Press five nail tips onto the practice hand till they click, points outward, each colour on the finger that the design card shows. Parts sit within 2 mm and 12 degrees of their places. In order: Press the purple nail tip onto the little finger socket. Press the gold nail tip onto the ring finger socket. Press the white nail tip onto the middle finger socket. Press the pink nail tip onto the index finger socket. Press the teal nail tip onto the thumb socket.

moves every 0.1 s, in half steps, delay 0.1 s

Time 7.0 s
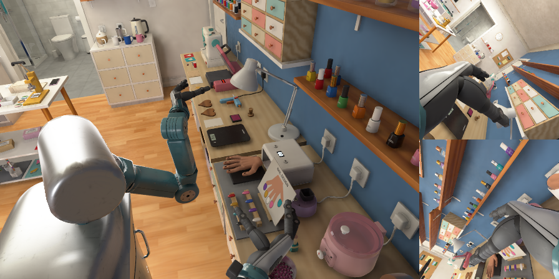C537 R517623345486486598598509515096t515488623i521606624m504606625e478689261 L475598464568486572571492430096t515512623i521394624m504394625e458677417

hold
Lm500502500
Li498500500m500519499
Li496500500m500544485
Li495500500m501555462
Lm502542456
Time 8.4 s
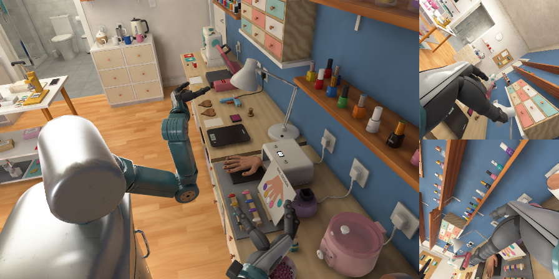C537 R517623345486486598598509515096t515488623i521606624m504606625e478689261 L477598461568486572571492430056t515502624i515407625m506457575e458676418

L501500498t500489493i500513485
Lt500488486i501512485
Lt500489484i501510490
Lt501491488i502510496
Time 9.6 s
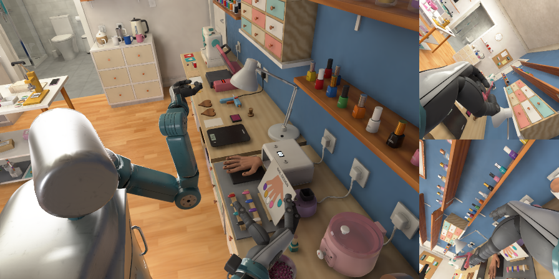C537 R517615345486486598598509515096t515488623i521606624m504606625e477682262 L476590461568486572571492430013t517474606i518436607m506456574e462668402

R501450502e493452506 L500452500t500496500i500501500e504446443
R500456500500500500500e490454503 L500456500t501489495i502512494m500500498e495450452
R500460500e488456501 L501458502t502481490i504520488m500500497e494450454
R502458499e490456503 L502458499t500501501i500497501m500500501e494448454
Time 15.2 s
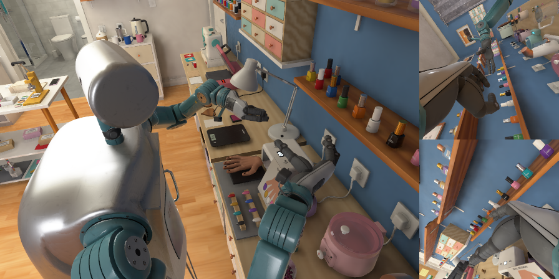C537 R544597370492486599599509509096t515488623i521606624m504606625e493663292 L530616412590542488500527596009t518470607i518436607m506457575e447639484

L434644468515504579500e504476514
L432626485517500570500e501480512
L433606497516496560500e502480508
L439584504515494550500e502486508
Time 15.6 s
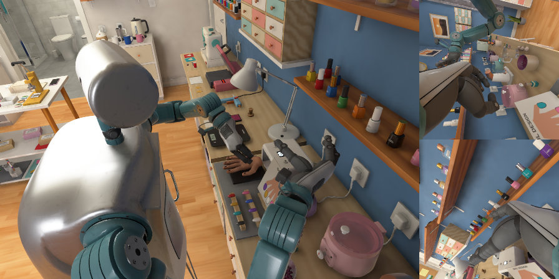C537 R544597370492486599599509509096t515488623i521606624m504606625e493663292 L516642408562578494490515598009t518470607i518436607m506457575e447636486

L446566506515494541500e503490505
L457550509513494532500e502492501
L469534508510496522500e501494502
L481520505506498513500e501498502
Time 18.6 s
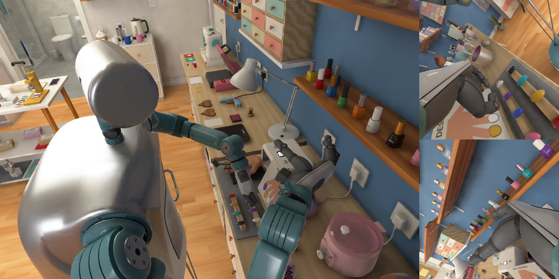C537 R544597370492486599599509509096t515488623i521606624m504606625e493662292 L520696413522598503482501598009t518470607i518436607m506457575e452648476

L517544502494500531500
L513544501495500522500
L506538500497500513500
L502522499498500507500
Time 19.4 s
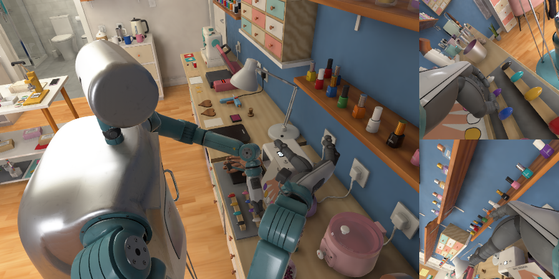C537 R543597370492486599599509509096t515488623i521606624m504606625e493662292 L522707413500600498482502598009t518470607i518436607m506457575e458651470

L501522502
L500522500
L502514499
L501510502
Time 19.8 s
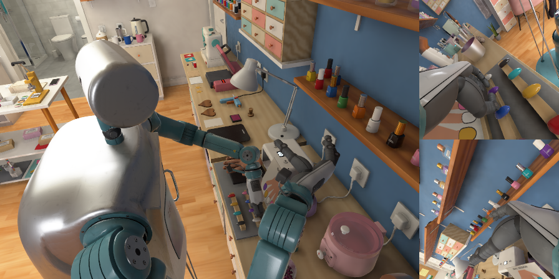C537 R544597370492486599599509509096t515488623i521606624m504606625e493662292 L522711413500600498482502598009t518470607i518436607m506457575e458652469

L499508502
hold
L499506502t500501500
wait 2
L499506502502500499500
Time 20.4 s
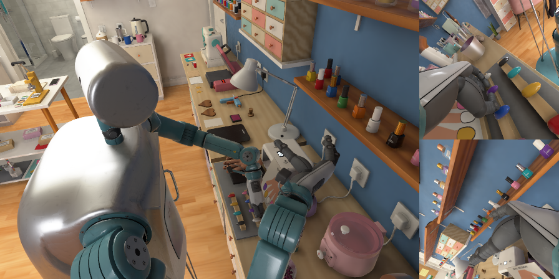C537 R543597370492486599599509509096t515488623i521606624m504606625e493662292 L523711413500600498481502598008t518469606i518436607m506457575e458652469

L499506502502500501500
hold
Li499500501
Lt500502501
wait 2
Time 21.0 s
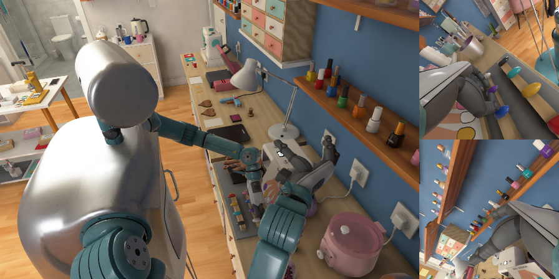C537 R543597370492486599599509509096t515488623i521606624m504606625e493662292 L523711413500600500481500598008t517470606i518436607m506457574e459652469

Lt500496500i500505500
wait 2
Lt500497500i500504501
Lt500502500i500504501
Lt500503500i500502501
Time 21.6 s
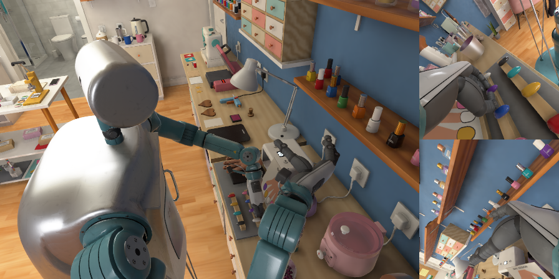C537 R543597370492486599599509509096t515488623i521606624m504606625e493662292 L523711413500600499481501598003t517467607i518441608m506457574e459652469

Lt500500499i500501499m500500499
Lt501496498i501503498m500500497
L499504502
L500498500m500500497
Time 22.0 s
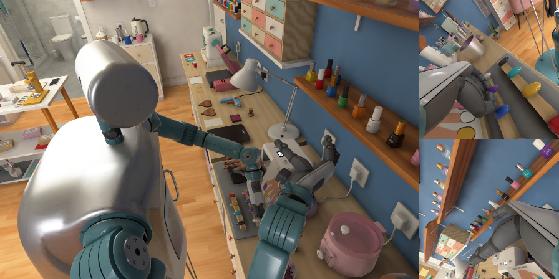C537 R543597370492486599599509509096t515488623i521606624m504606625e493662292 L523711413500600499481501598003t518468606i518442607m506457573e459652469

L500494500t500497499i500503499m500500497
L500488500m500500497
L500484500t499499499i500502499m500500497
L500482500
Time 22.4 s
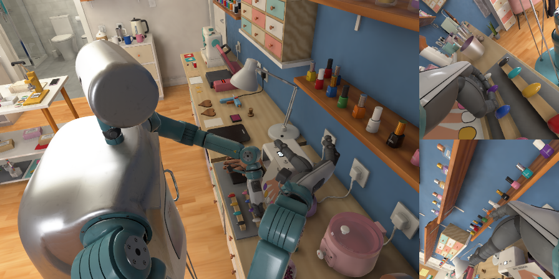C537 R543597370492486599599509509096t515488623i521606624m504606625e493662292 L523710413500600500481500598003t518467606i518442607m506456569e459651469

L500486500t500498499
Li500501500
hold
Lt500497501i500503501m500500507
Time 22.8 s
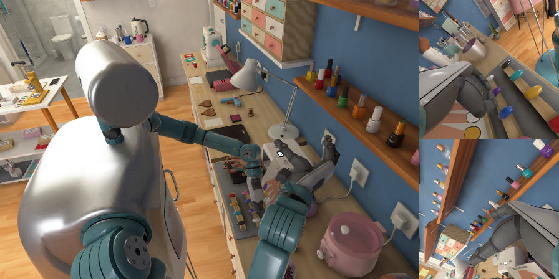C537 R543597370492486599599509509096t515488623i521606624m504606625e493662292 L523708413500600500481500598000t518465605i519444607m506457568e459651470

Lt500496501i500503501
Li500504501
Lt500505500i499493500
L500498500t500509501i499490500
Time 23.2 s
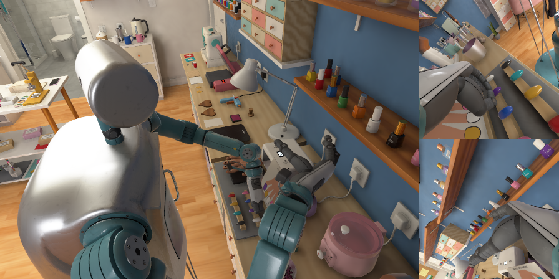C537 R543597370492486599599509509096t515488623i521606624m504606625e493662292 L523708413500600500481500598000t518462606i519446608m506457574e459651470

L498498499t500508501
Lt500504500
hold
hold
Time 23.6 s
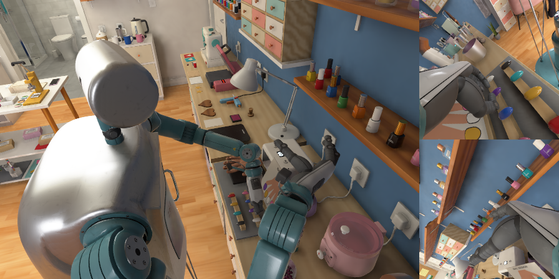C537 R543597370492486599599509509096t515488623i521606624m504606625e493662292 L522707413500600500481500598008t518470606i518436608m506457574e459651470

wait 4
L502510499
L499520498499502498500
L499520498
L500514500
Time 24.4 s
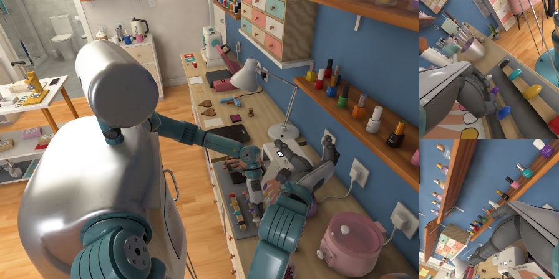C537 R544597370492486599599509509096t515488623i521606624m504606625e493662292 L522710413501600499482501598008t518470606i518436608m506457574e458652469

L501510502
L499508502
hold
hold
hold
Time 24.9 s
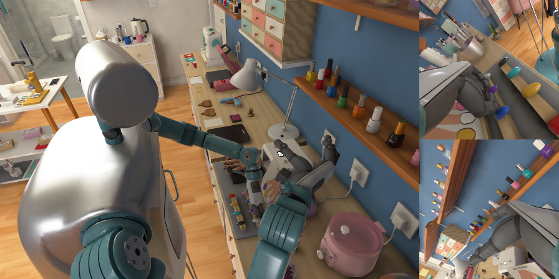C537 R543597370492486599599509509096t515488623i521606624m504606625e493662292 L522711413501600499482501598008t518470606i518436607m506457574e458652469

Li499499500
hold
Li499499501
Lt500501501
Lt500496501i500504501
hold
Lt500496500i501505500
Lt500502500i501505500
Li501505500
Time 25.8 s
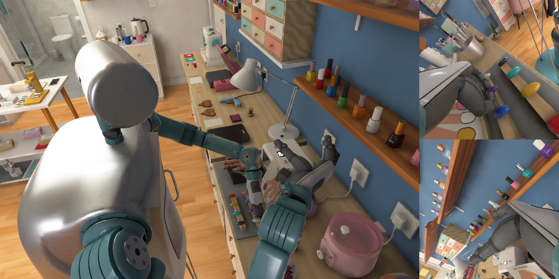C537 R543597370492486599599509509096t515488623i521606624m504606625e493662292 L522711413501600499482501598003t518467607i518440608m506457574e458652469

Lt500502500i499500500
Lt500498498i500500499m500500499
Lt500496499i500501499m500500497
hold
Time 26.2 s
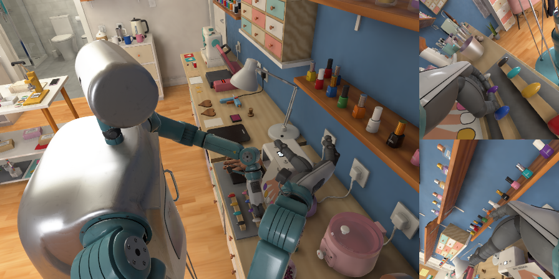C537 R543597370492486599599509509096t515488623i521606624m504606625e493662292 L522711413501600499482501598004t517468606i518442607m506457574e458652469

L500498500i500503499m500500497
L502492499m500500497
L502488499i501504499m500500497
L500484500t501497498m500500497
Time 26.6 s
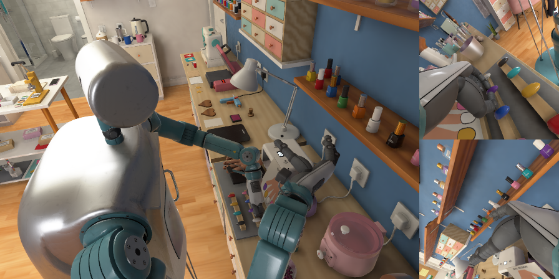C537 R544597370492486599599509509096t515488623i521606624m504606625e493662292 L522710413501600499482501598003t517467607i518442607m507456570e459652469

L500484500
L500486500t500497498m500500497
hold
hold
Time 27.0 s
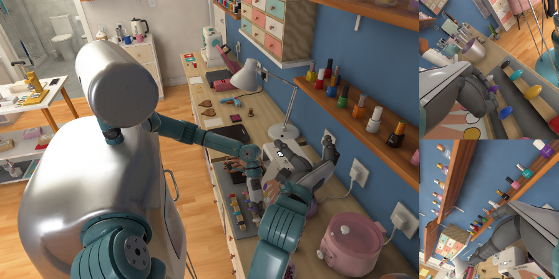C537 R543597370492486599599509509096t515488623i521606624m504606625e493662292 L522708413501600499482501598003t518467607i519442608m507456567e459651470

Li500504498m500499498
hold
L501498502
L496484509501500496500
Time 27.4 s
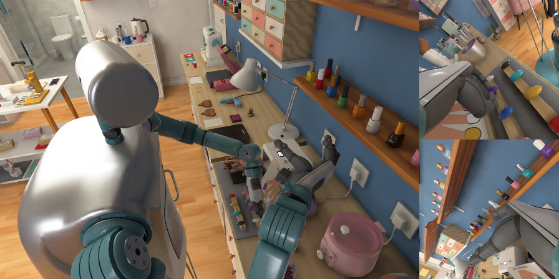C537 R543597370492486599599509509096t515488623i521606624m504606625e493662292 L522708413501600499482501598003t518467607i518442608m507455564e459651470

L490468523503500489500
L478458543505500480500
L471454562505500472500
L465458578506500469500
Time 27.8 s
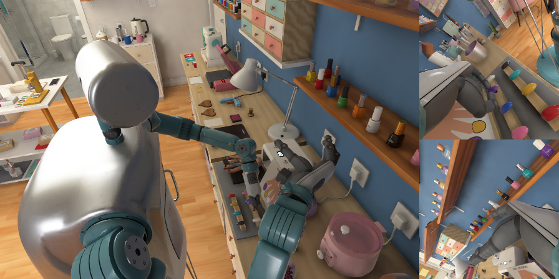C537 R544597370492486599599509509096t515488623i521606624m504606625e493662292 L521702418509600501482500598003t518467607i518442608m507455564e453648476

L461466587504500470500
L463474593504500476500
L466482596504500482500
L470488599503500489500
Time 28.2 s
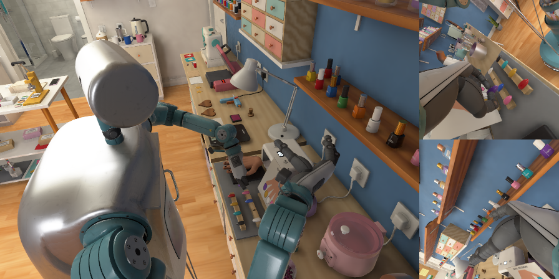C537 R543597370492486599599509509096t515488623i521606624m504606625e493662292 L513694435529596505482500598003t518467607i518442608m507455564e435636489

L473492600501500498500
L477496601500500506500
L480500603498500515500
L484506602496500524500
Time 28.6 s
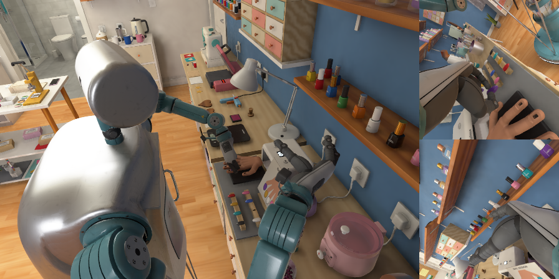C537 R543597370492486599599509509096t515488623i521606624m504606625e493662292 L508692456532594506482500598003t518467607i518442608m507455564e426623494

L489508598496500530500
L490514587494500533500
L493518574496500532500
L494518555497500526500
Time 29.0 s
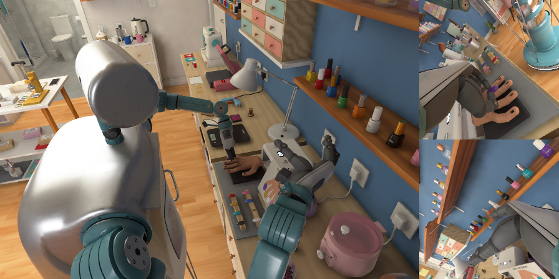C537 R544597370492486599599509509096t515488623i521606624m504606625e493662292 L504694479511599502482500598003t518467607i518442608m507455564e432627493

L497516536498500517500
L496510518501500510500
L499504504
hold
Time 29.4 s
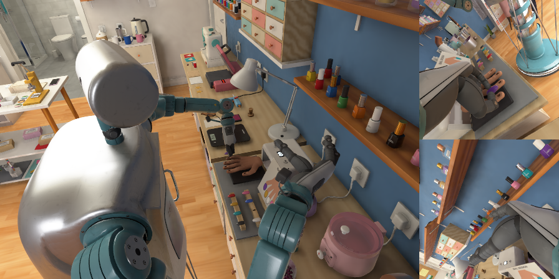C537 R544597370492486599599509509096t515488623i521606624m504606625e493662292 L502697485500600500482500598003t518467607i518442608m507455564e437629491

hold
hold
L498512501
L496522501500502500500
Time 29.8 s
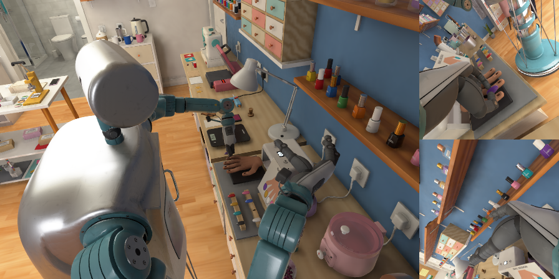C537 R543597370492486599599509509096t515488623i521606624m504606625e493662292 L503697485500600501482499598003t518467607i518442608m507455564e437630491

L496524501
L498516501
L500508500
hold
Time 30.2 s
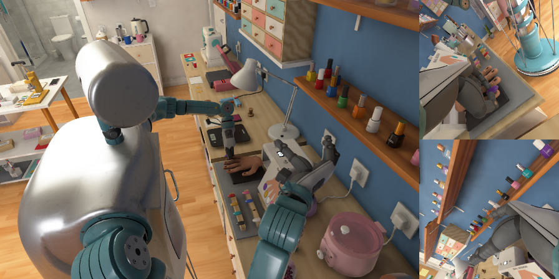C537 R543597370492486599599509509096t515488623i521606624m504606625e493662292 L502701486500600501483499599003t518467607i518442608m507455564e438631490

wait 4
L499502498
L499504498
L498506501502500499500
L498506501
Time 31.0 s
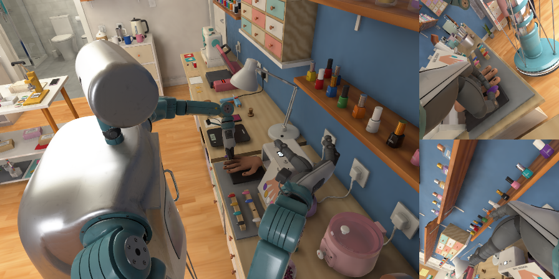C537 R543597370492486599599509509096t515488623i521606624m504606625e493662292 L502702485500600501483499599003t518467607i518442608m507455564e438632490

hold
L500502500
hold
hold
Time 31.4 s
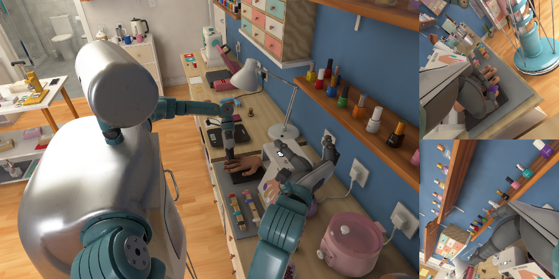C537 R543597370492486599599509509096t515488623i521606624m504606625e493662292 L502702485500600501483499599003t518467607i518442608m507455564e438632490

L500506500502500501500t499495497i501506496
L499510498504500501500t500494497i502508496
Lm500500499
hold
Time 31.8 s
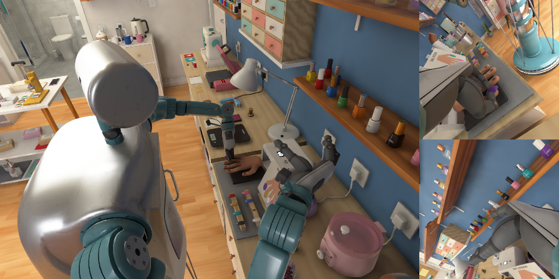C537 R543597370492486599599509509096t515488623i521606624m504606625e493662292 L502703486500600503483497598003t517467607i519442607m507455564e438632490

Lt500493496
hold
hold
L498512499502500501500t501490495i501510495
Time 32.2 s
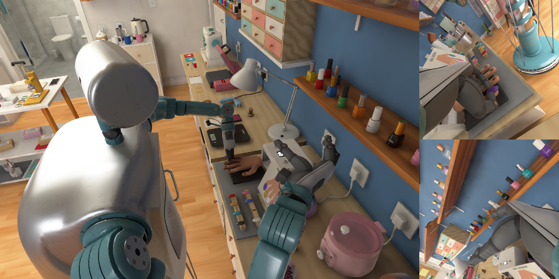C537 R543597370492486599599509509096t515488623i521606624m504606625e493662292 L502703485500600504483496598003t517467607i520442607m507455563e438632490

L498514499504500501500i501510494
L498514499
Lt501489494
hold
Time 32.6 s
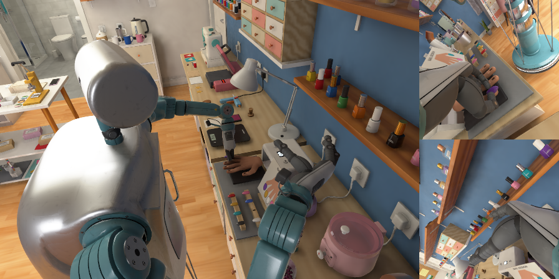C537 R543597370492486599599509509096t515488623i521606624m504606625e493662292 L502703485500600506483495598004t518468607i519443606m507455563e437631491

hold
L498506501t500491495i501507498
L500502500t500497499i500502500
L500500500t500501500i500499500
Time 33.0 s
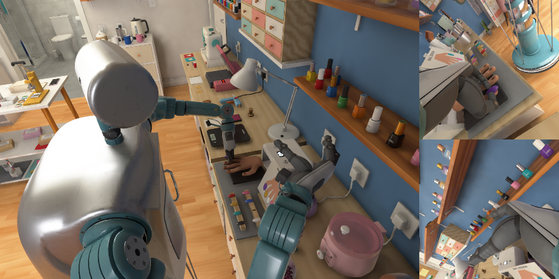C537 R543597370492486599599509509096t515488623i521606624m504606625e493662292 L502703486500600506483495598004t518468607i519443606m507455563e438632490

L502498499t500502500
L503490495496500501500t500503500i500498500
L503484489494498500500t500503500i500497500
L504490484493498498500i499496500m500500501
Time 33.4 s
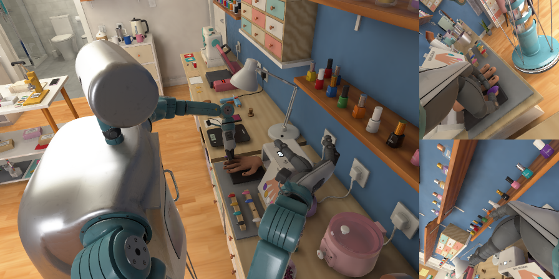C537 R544597370492486599599509509096t515488623i521606624m504606625e493662292 L502702485499600504483496598007t518470608i519442606m507455563e438631491

L506502484
L503512489t500499499i500498501m500501505
L499516496i500498501m500500506
L498522499m500501505
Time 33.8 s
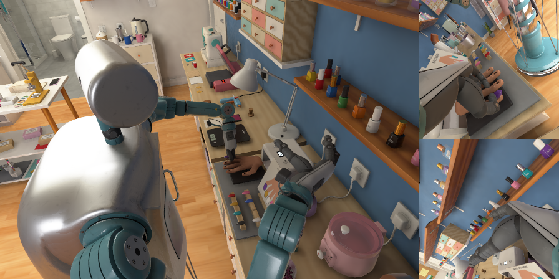C537 R543597370492486599599509509096t515488623i521606624m504606625e493662292 L503701482500600502482498598009t518471606i518438606m507456566e438632490

L498526499t499500501
L496530499
L495532497t499502503
L497528495t500503504
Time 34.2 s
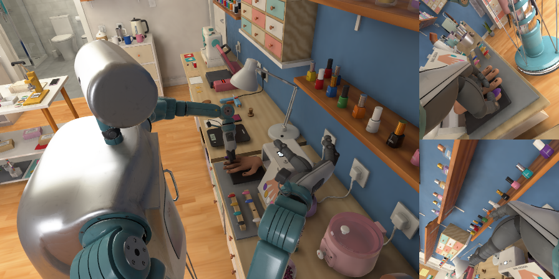C537 R543597370492486599599509509096t515488623i521606624m504606625e493662292 L503704483501600502482498598007t517468603i518437606m507457570e438633490

hold
Lt500504505i499500501
Lt500504506
Lt500505506
Lt500505507
Li499500501
L499522496t500505508
L499516498t500506508i499499501
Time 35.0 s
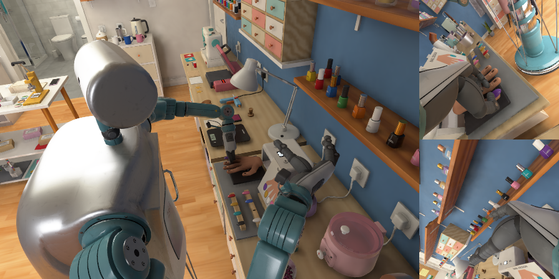C537 R543597370492486599599509509096t515488623i521606624m504606625e493662292 L503703483501600502482498598007t518469604i518438607m507457570e438632490

L500510500t500507509
L500508500i500499500
L499506502i500500499
Lt499508505
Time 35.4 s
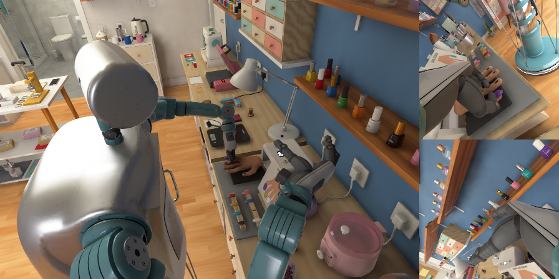C537 R543597370492486599599509509096t515488623i521606624m504606625e493662292 L503702482500600502482498598008t518469608i518437607m507457570e438632490

L498502501
L497490497499500498500
L496478486499500490500
L493470467503500479500t500501499m500500501
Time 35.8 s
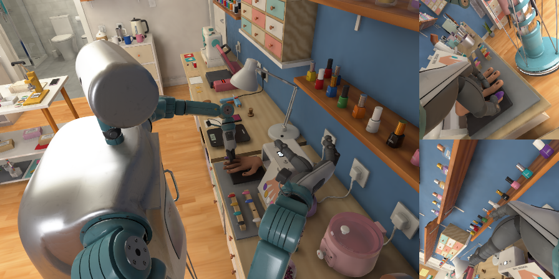C537 R544597371492486599599509509096t515488623i521606624m504606625e493662292 L503700481503600502482499598014t517476612i518437607m507457570e435630492

L490470447505500472500t500495495m500500502
L488474433504500470500t500494495i500500501m500500503
L489482420504500470500i500499501
L490490409503500472500t500498498m500500502
